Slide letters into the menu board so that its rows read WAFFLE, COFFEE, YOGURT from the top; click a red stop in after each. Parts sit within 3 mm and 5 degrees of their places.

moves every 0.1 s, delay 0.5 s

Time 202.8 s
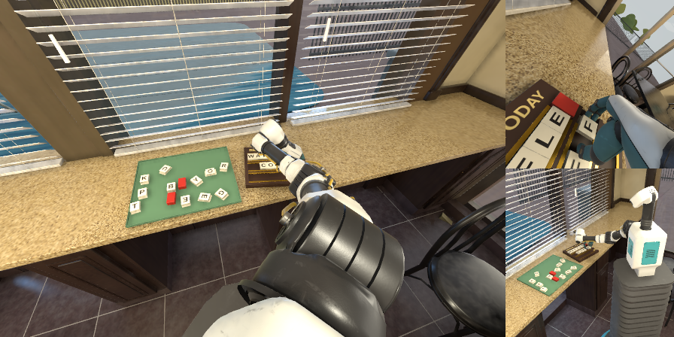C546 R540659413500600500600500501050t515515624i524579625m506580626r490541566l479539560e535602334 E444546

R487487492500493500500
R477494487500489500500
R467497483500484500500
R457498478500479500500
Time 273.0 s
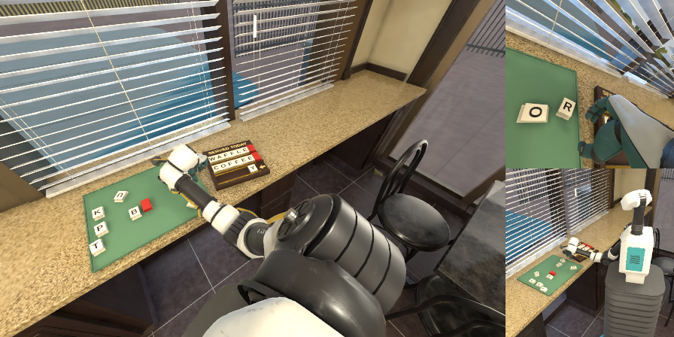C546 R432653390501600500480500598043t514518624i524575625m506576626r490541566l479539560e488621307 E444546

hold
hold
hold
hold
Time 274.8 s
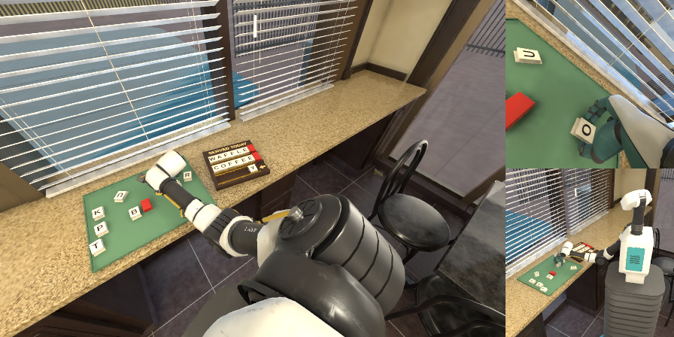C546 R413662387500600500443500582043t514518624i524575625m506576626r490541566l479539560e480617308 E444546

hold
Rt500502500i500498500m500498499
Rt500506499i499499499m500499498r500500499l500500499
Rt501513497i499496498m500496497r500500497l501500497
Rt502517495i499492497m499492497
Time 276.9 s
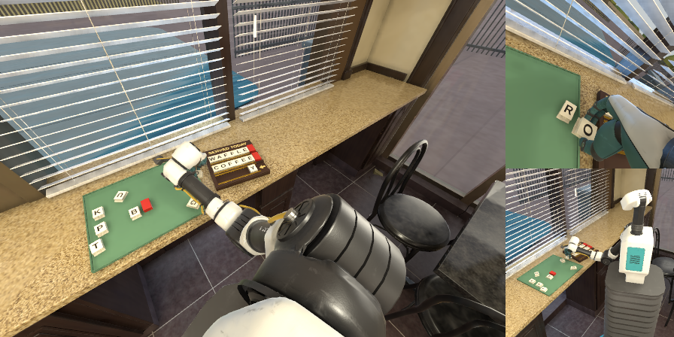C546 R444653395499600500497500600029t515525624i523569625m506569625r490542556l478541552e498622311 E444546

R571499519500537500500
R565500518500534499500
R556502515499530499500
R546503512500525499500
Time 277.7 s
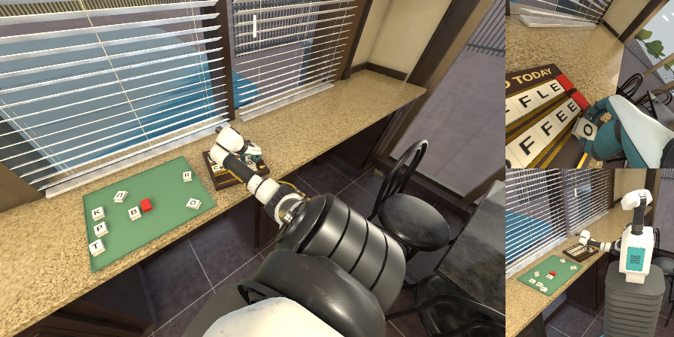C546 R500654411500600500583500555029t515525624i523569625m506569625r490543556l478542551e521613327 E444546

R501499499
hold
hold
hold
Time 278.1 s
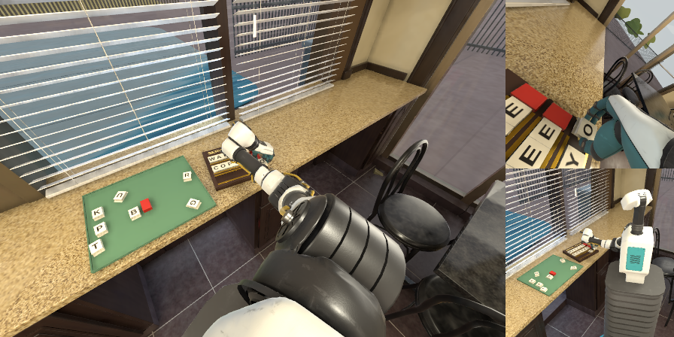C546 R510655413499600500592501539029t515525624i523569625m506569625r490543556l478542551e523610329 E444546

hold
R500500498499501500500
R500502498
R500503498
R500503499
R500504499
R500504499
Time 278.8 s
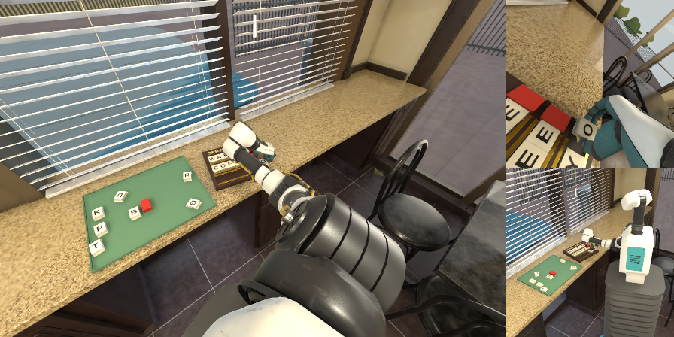C546 R510656413500600500592500539029t515525624i523569625m506569625r490543556l478542551e522610330 E444546

R500504498
R500502498
R500501498
R500500499
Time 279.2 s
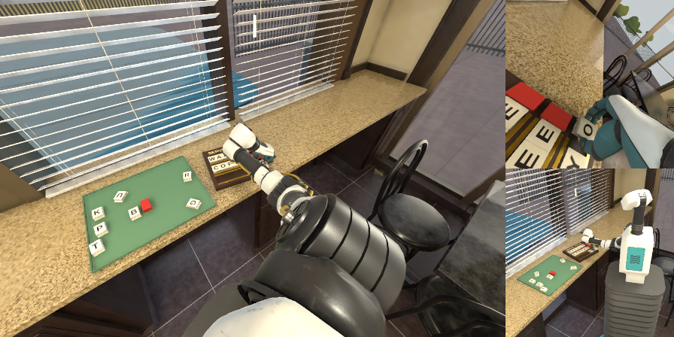C546 R510658413500600499592501538029t515525624i523569625m506569625r490543556l478542551e521610329 E444546

hold
hold
hold
Rt500509498i500496499m500496499
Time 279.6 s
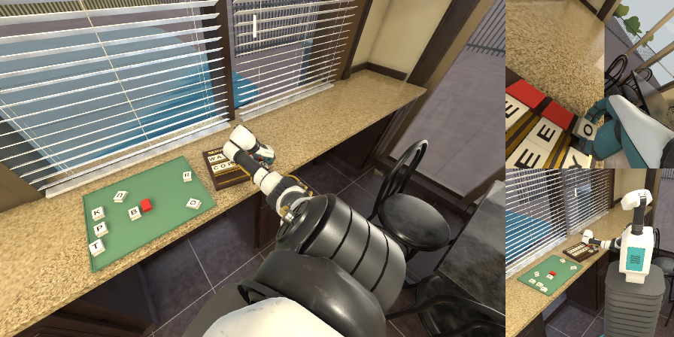C546 R510660413500600499592501538029t515525624i523569625m506569625r490543556l478542551e521610329 E444546

Rt501500500i500499500m500499500
Rt500498500i500502500m500502500
Rt500496500i500504500m500504500
Rt500495500i500506500m500507500r500499502l500499501
Rm500505500r501497503l501497503
Rr500498506l500499504
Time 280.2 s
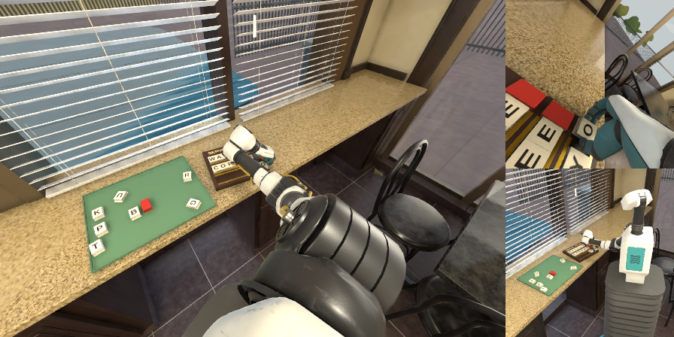C546 R510660413500600499592501538030t515524624i524569625m506569626r490543556l478542551e521610329 E444546

Rr500499504l501499503
R499497499r500500503l500501504
R499497498r500500502l501499504
R496497497r500500502l501499504
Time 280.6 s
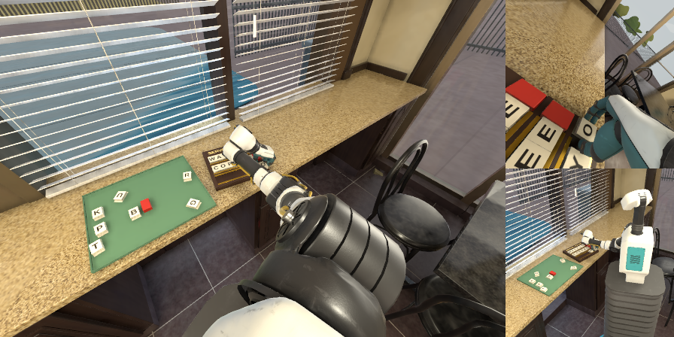C546 R510660413500600499592501538040t515519624i524574625m506575626r490542557l478541551e521610329 E444546

R492498495r500500502
R486498493r500500502l500500501
R482498490r500500502
R480498489
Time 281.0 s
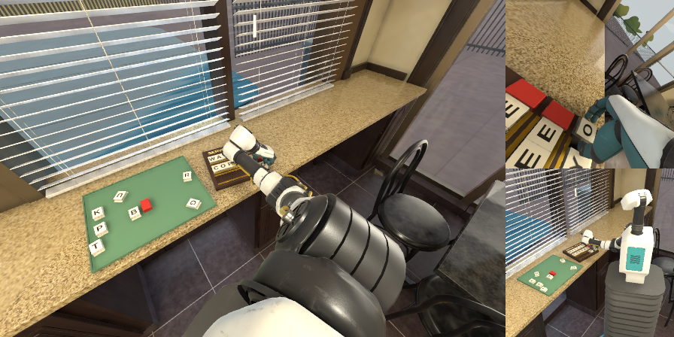C546 R510660413500600499592501538043t515518624i524575625m506576626r490540562l478540556e521610329 E444546

R479498489
R480498491
R483498492
R488495494
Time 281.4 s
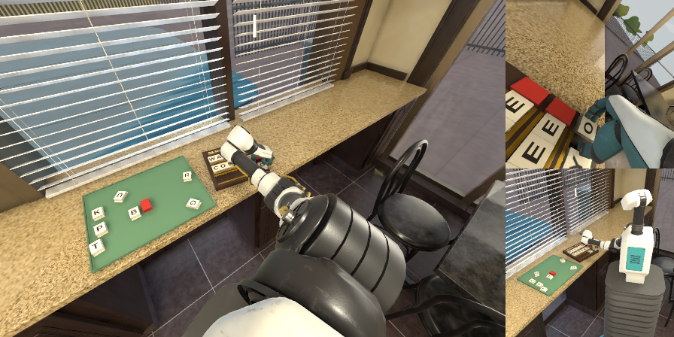C546 R506659411500600499592501538043t515518624i524575625m506576626r490540565l479539559e518611328 E444546

R493488495
R496483496500499500500
R496481495500498500500
R489485490500495500500
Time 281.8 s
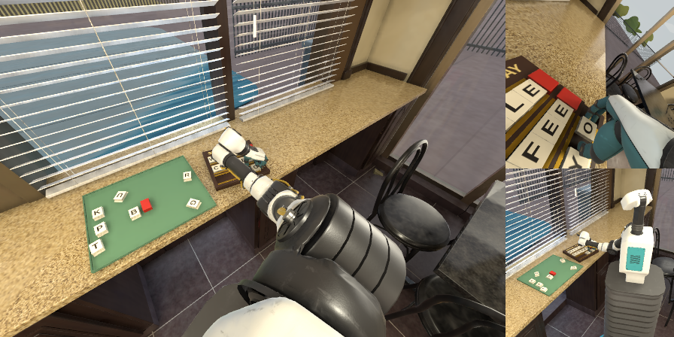C546 R498659408500600499592501538043t515518624i524575625m506576626r490540566l479539560e513613326 E444546

R479491482500491500500
R466497472500486500500
R457498464500482500500
R449498458500479500500
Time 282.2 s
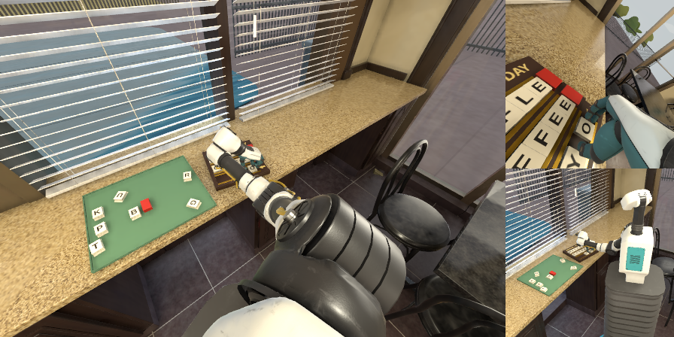C546 R496656407500600499592501539043t515518624i524575625m506576626r490540566l479539560e512613326 E444546

R444499454500476500500
R440499451500475500500
R440499451500474500500
R441500452500475500500
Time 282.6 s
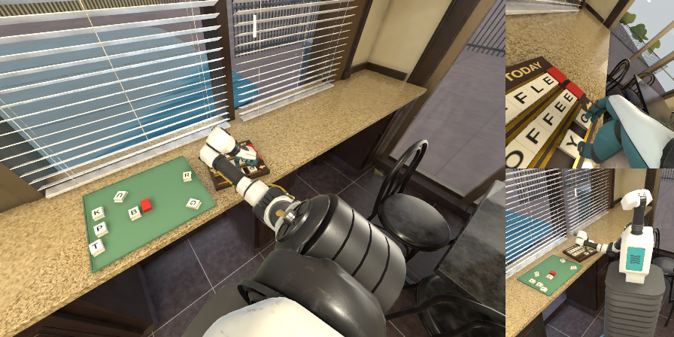C546 R486653400500600499586501551043t515518624i524575625m506576626r490540566l479539560e509618320 E444546

R445502455500476500500
R451504460500479501500
R459505466500482501500
R469505474500487501500
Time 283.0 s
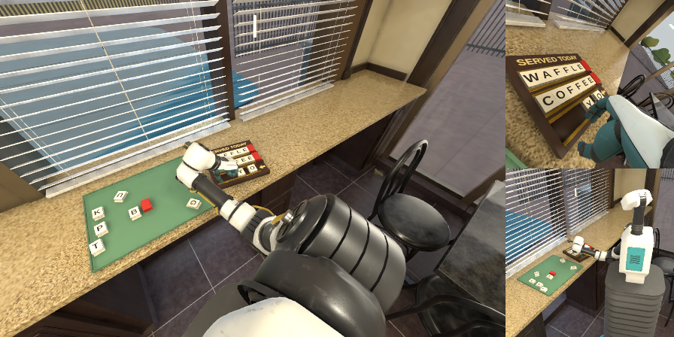C546 R464653383501600499565500576043t515518624i524575625m506576626r490540566l479539560e498626304 E444546

R481504483500492501500
R491502491500496501500
hold
R499499499
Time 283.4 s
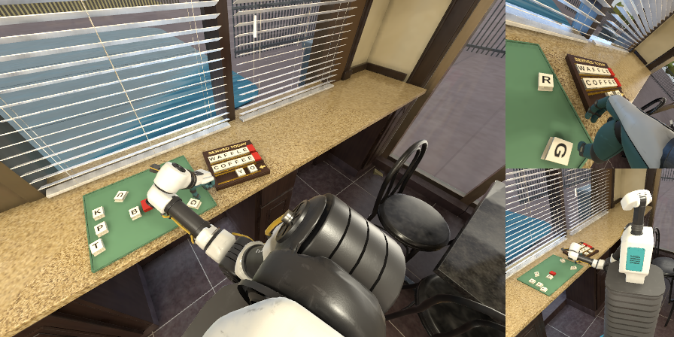C546 R444654367501600499539500592043t515518624i524575625m506576626r490540566l479539560e488628288 E444546

hold
hold
R501499500501500500500
R503500502
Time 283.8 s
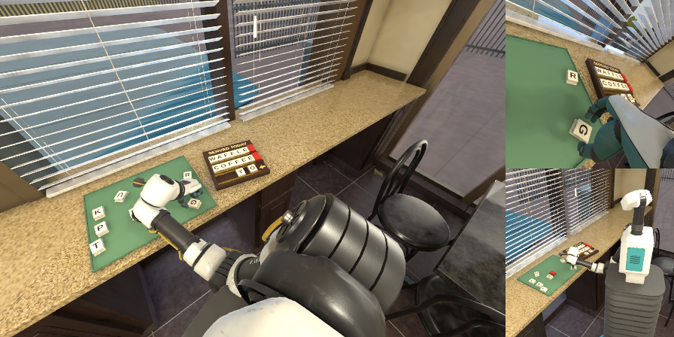C546 R437656361500600499530501596043t515518624i524575625m506576626r490540566l479539560e486628284 E444546

R505504504
R505507504
R503510502
R501511500
R500509499
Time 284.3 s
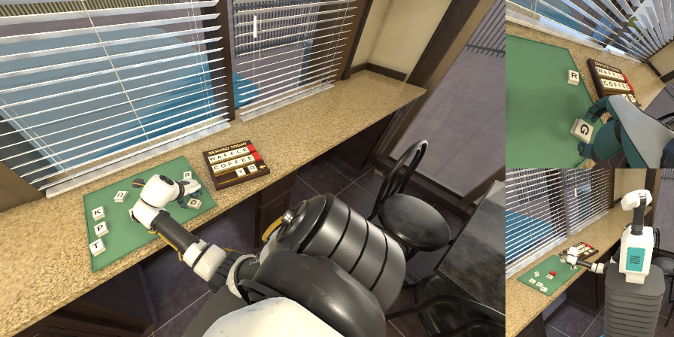C546 R437656361500600500529500596043t515518624i524575625m506576626r490540566l479539560e486628284 E444546

R500506499
R500502499
R500500499
R500499499501499500500
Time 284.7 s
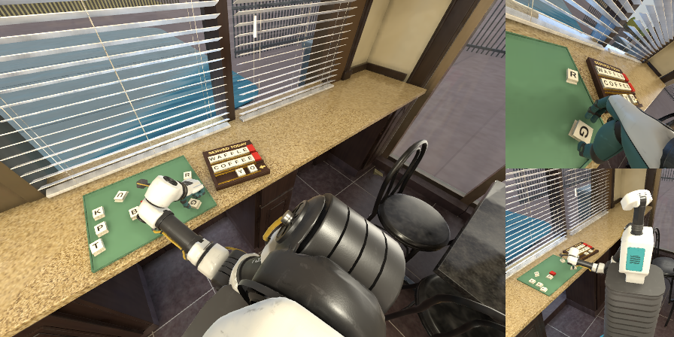C546 R438660363500600500530500596043t515518624i524575625m506576626r490540566l479539560e488628285 E444546

hold
hold
hold
Rt500512500i500488500m500487500
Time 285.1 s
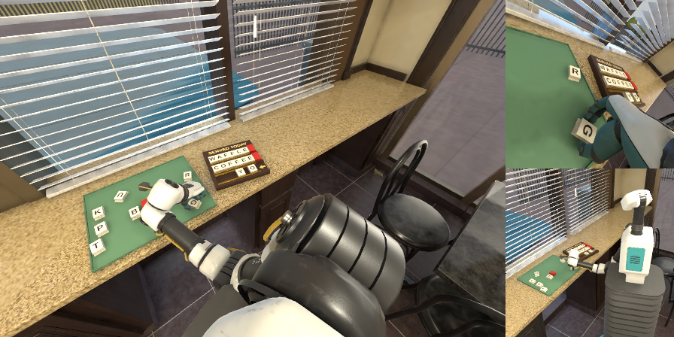C546 R438662363500600500530500596043t515518624i524575625m506576626r490540566l479539560e488629285 E444546

hold
Rt500502500i500498500m500498499
Rt501506498i499500499m500500498r500500499l500500499
Rt502513496i499497498m500496497r500500497l501500497
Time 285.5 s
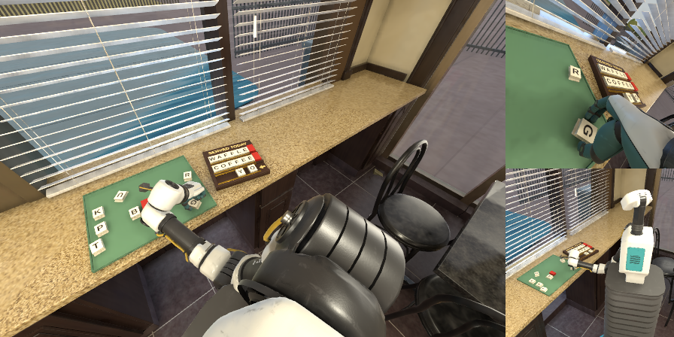C546 R438663363500600501529499596043t515518624i524575625m506576626r490540566l479539560e488629284 E444546

R500498499t502517496i499493498m500492497
R500494499t501515496i499492498r500500497l501501497
R500487499i499491498m499491497r500500497
R501479499500499500500l500500498
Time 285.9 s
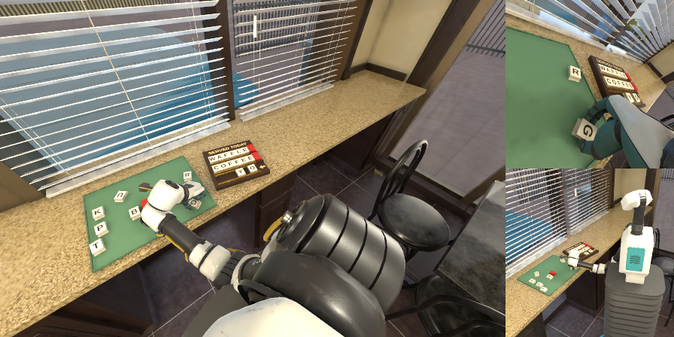C546 R438663363500600501529499596032t515523624i524570625m506570625r490540566l478539559e488629284 E444546

R503474500500497500500r500500497l500500498
R508476503500492500500
R515484506500484500500m500493498r500501497l500501498
R523493510500475499500
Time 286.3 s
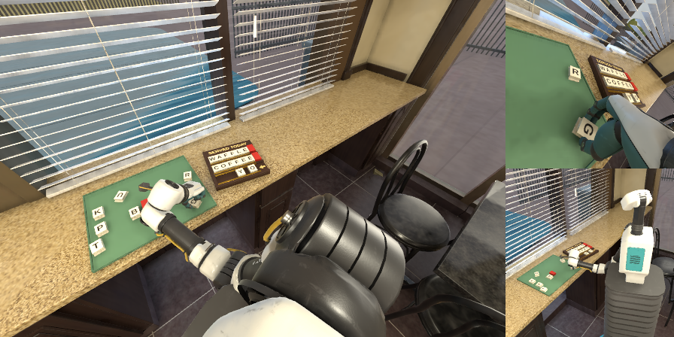C546 R438661363500600501529499596029t515525624i523569625m506569625r490540562l479540556e488629285 E444546

R529497513500468500500
R533498516500464500500r500501499l500501498
R535498516500461500500
R534498516500461500500
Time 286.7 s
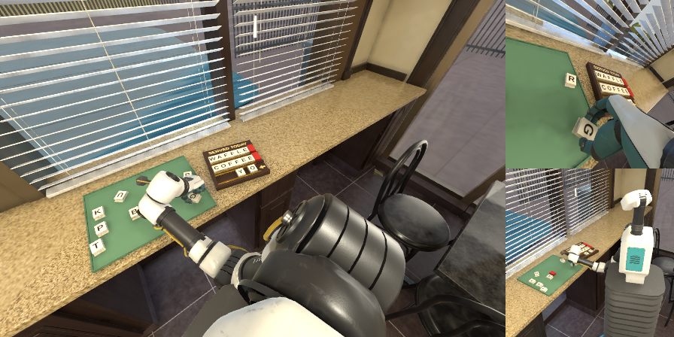C546 R441653365500600500519499598029t515525624i523569625m506569625r490540559l479540553e491629286 E444546

R532498514500463500500t500515497r499501499
R530499513499466501500
R526500511499469501500
R522500510499474501500
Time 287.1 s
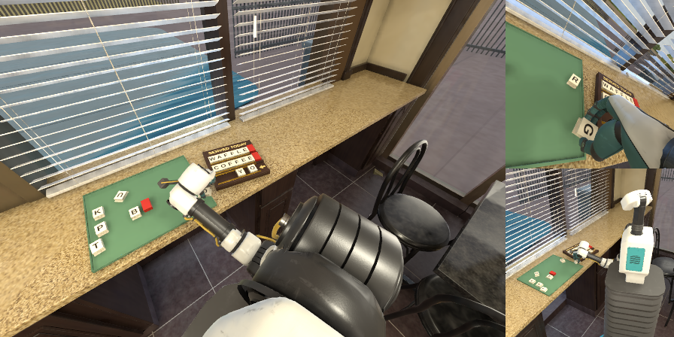C546 R453653371501600501473500596029t515525624i523569625m506569625r490541557l478541551e516631296 E444546

R515500507500483500500
R508500504500491500500
hold
R500499500
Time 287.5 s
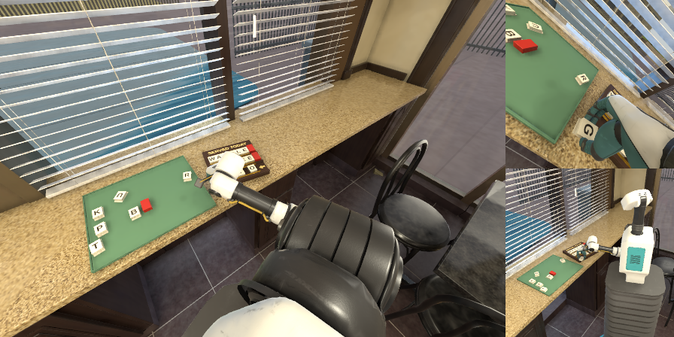C546 R464653376500600500432500573029t514525624i523569625m506569625r490542556l478542551e547616314 E444546

hold
R500499500500500500500
hold
hold
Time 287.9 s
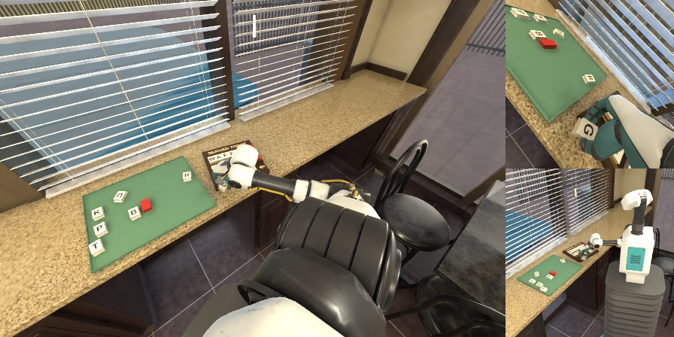C546 R469653378500600500420500560029t514525624i523569625m506569625r490542556l478542551e556605320 E444546

B504499497
Rt502516496r500501500 B513496489
R498499500 B524493478
B534490470
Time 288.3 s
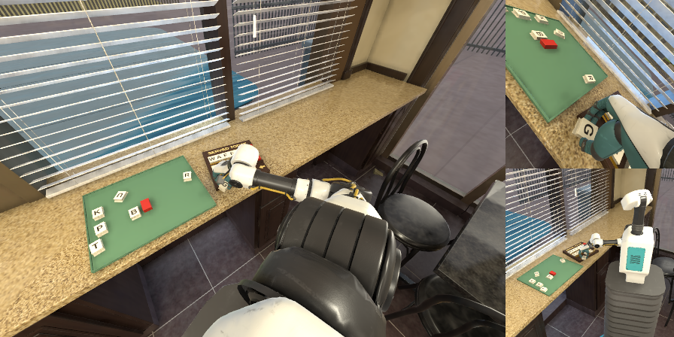C546 R469653378500600500420500560029t514525624i523569625m506569625r490542556l478542551e557604321 E444546

R495501503499500500500 B540489465
B542488464
B541488464
B535490469
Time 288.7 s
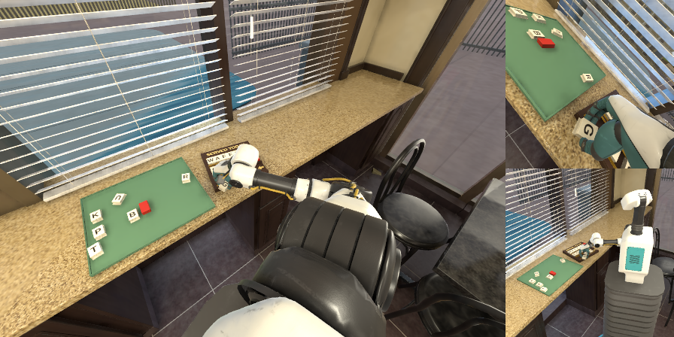C546 R468653379500600501420499560029t514525624i523569625m506569625r490543556l478542551e555605323 E444546

B525493477
B514496487
hold
hold
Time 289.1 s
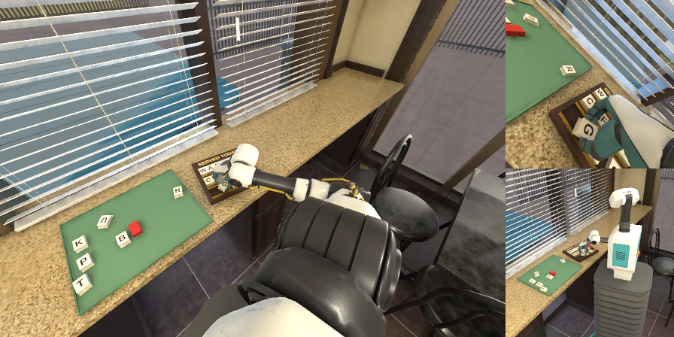C546 R469654378500600500420500560029t514525624i523569625m506569625r490543556l478542551e558604320 E444546

hold
hold
hold
hold
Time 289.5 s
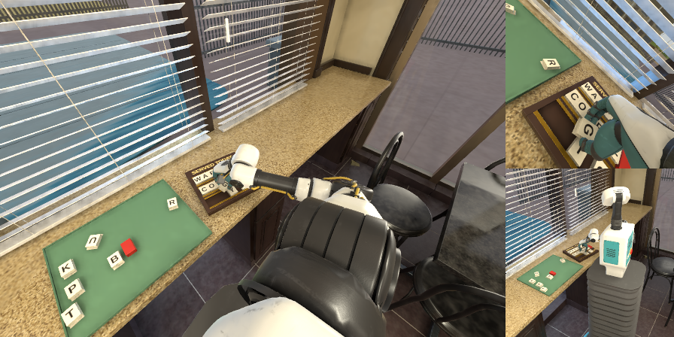C546 R469654377500600500420500560029t514525624i523569625m506569625r490543556l478542551e559603320 E444546

hold
hold
hold
R503497500500496500500
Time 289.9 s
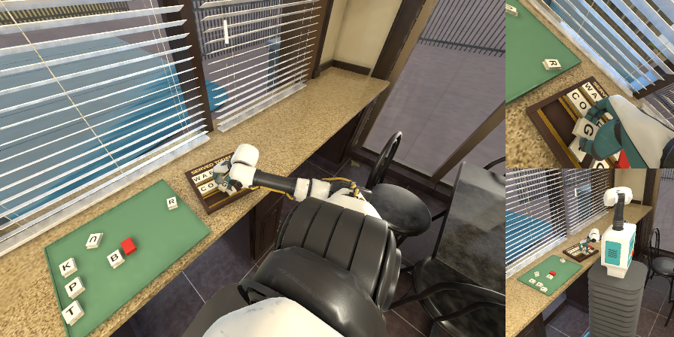C546 R468653378500600500420500560029t514525624i523569625m506569625r490543556l478542551e557604321 E444546

R507497503500491500500
R515497507500483500500
R520498509500477500500
R522498511500474500500
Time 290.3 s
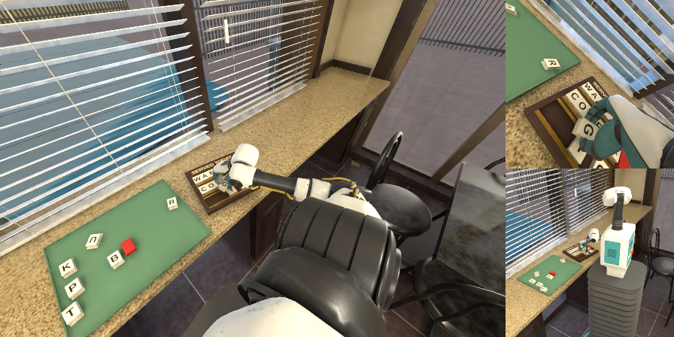C546 R469653378500600500420500560029t514525624i523569625m506569625r490543556l478542551e557604321 E444546

R521498511500474500500
R521498511500475500500
R521497510500475499500
R522497510500474500500
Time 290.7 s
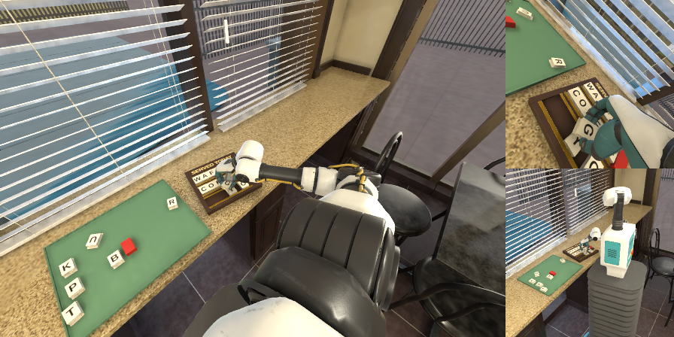C546 R474653380500600500410500543029t514525624i523569625m506569625r490543556l478542551e563589329 E444546

R522498509500473500500
R525500511500469500500
R527502512500466500500
R526503511499468500500
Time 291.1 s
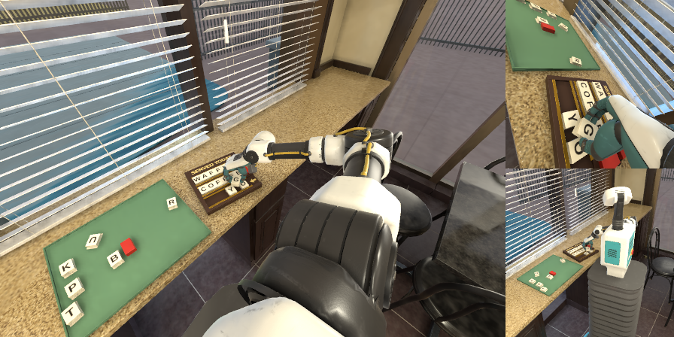C546 R483653385501600500401501511029t514525624i523569625m506569625r490543556l478542551e562572336 E444546

R522504508499473500500
R515504505500481499500
R509503502500489499500
R504501500500495499500
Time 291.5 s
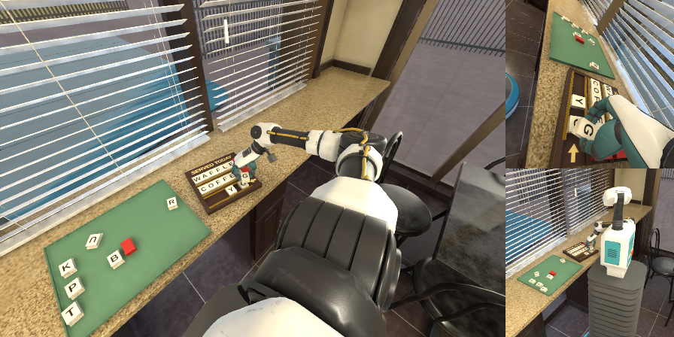C546 R492653390500600501404500472029t514525624i523569625m506569625r490543556l478542551e557581336 E444546

hold
R500498498
hold
hold
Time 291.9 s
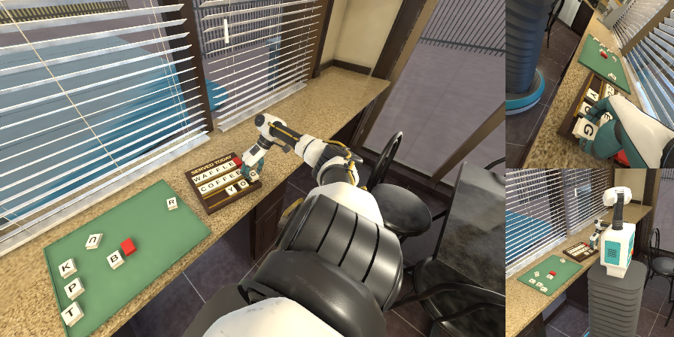C546 R499655392499600500415500447029t514525624i523569625m506569625r490543556l478542551e548589337 E444546

R500499498500500499500
R500500497500500498500
R500502496499501498500
R500503496
R500505497
